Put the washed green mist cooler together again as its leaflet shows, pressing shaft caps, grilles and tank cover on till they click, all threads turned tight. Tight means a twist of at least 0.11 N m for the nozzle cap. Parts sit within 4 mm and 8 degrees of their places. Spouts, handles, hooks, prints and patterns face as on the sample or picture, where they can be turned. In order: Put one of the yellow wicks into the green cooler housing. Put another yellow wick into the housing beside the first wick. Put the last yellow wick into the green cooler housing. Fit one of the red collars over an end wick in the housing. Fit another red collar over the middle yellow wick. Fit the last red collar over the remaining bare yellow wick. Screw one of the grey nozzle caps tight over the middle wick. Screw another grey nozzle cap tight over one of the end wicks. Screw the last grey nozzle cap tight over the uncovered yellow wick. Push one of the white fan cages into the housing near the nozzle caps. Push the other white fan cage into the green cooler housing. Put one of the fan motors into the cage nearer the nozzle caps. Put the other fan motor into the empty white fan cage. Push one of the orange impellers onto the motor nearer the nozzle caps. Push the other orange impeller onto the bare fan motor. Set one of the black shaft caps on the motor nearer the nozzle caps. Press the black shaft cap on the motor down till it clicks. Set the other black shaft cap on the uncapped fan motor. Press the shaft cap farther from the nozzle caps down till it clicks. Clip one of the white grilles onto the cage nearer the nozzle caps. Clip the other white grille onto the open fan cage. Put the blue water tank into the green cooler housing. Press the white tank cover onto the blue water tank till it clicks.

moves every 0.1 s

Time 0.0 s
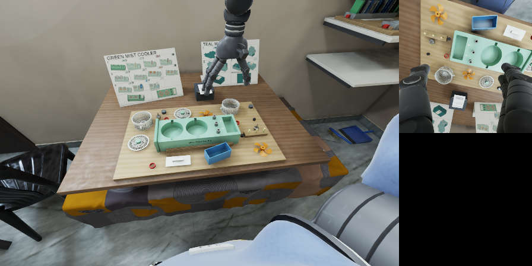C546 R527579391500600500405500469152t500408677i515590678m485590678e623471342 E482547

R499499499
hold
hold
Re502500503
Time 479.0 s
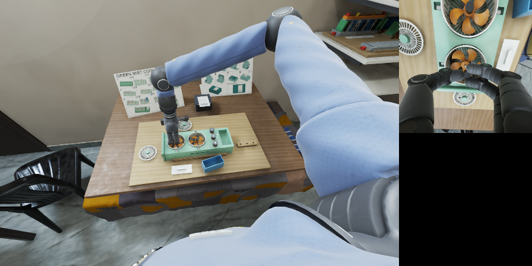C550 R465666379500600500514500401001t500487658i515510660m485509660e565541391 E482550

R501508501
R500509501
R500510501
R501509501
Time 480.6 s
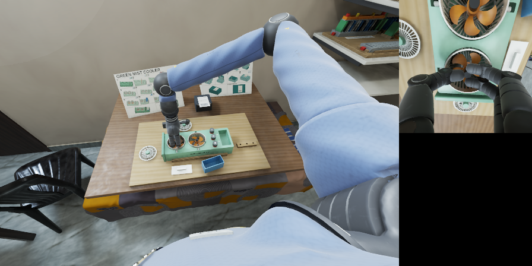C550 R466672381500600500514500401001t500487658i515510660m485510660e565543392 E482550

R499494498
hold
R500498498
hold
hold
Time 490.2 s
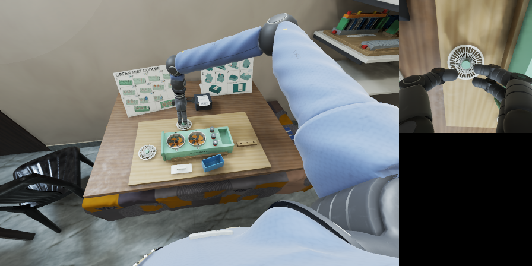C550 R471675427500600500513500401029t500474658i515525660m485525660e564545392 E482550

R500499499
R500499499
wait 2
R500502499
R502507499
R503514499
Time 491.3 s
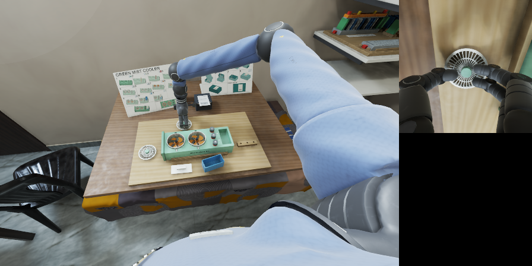C550 R473684428500600499513499401029t500474658i515525660m485525660e564550392 E482550

R499506498
R499502498
hold
hold
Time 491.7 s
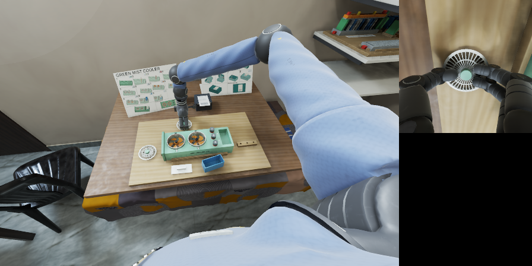C550 R473687427500600500513500401029t500474658i515525660m485525660e563552392 E482550

hold
Rt500506500i500495500m500495500
hold
Rm500495500
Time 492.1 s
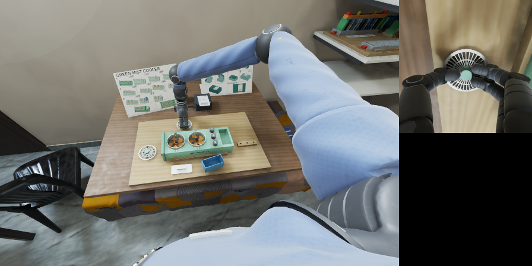C550 R473687427500600500513500401020t500479658i515521660m485521660e563551392 E482550

Rt500503500i500495500m500495500
Ri500495500m500495500
Rt500502500m500495500
Rt500498500i500495500m500501500
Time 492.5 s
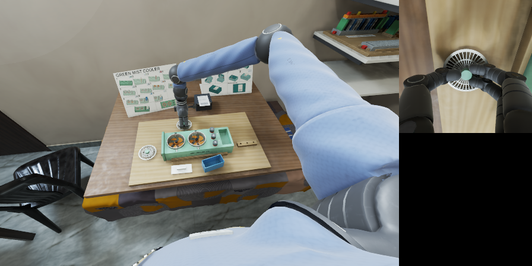C550 R473687428500600500513500401014t500480659i515516660m485518661e563551392 E482550

Ri500495500
Rt500501499i500500499m500498499
Rt500505498i500500499m500496499
hold
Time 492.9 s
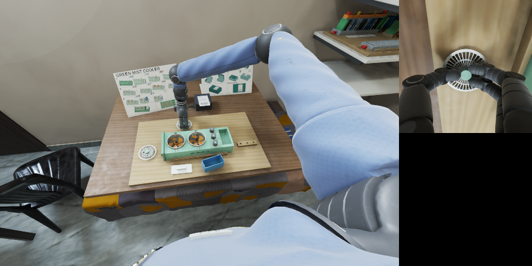C550 R473687427500600500513500401014t500480658i515515660m485517660e563551392 E482550

Rt500503499
R499496499t500503499i500498499m500496499
R500492499t500504498m500496498
R500485499
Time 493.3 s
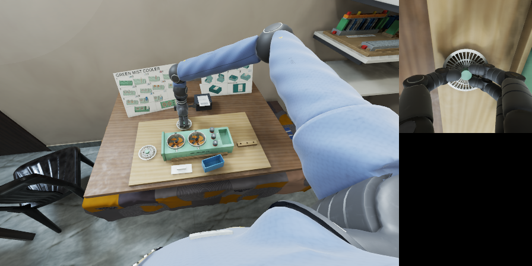C550 R473685427500600500513500401013t500480658i515515660m485517660e564551392 E482550

R500475498i500497499m500495498
R502466493t500504499
R505460487
R510462478t500505498m500494497
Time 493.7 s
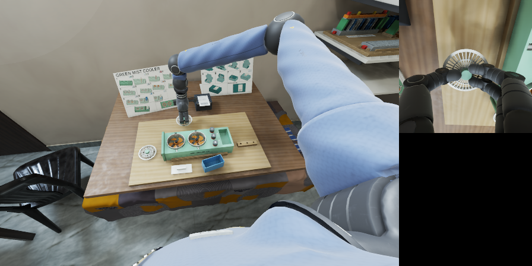C550 R474673425500600500513500401013t500481658i515515660m485517661e569543391 E482550

R515469468i500496498e523482496
R519480461e526487495
R520489457t500505498m500493496e529493494
R522497454e529500494
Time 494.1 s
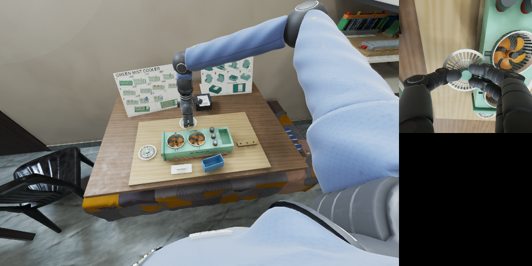C550 R483663407500600501513501401013t500481658i515515660m485517661e580536389 E482550

R522498455e528501494
R519499459e524501495
R517501462
R514500468
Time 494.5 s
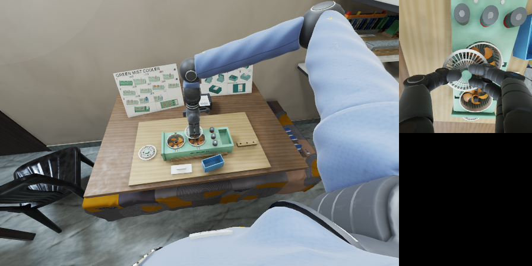C550 R491664391500600501513501401013t500481658i515515660m485517661e590537386 E482550

R511501475
R508500482
R505501488
R502500494
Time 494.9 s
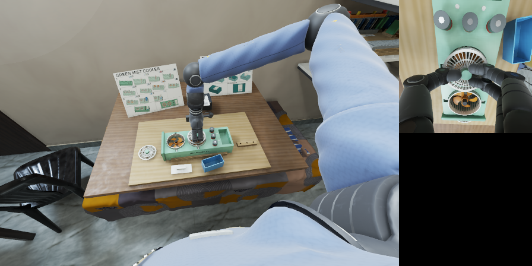C550 R495665384500600500513500401013t500481658i515515660m485517661e594538385 E482550

R500499497
hold
hold
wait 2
R500502499498500501500
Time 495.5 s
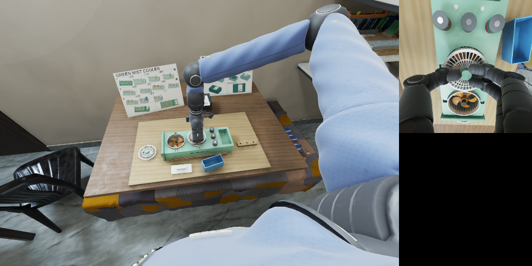C550 R495665384500600499513499401013t500481658i515515660m485517661e594538385 E482550

R500505499496500501500
R500506499497500501500
R499505499
hold
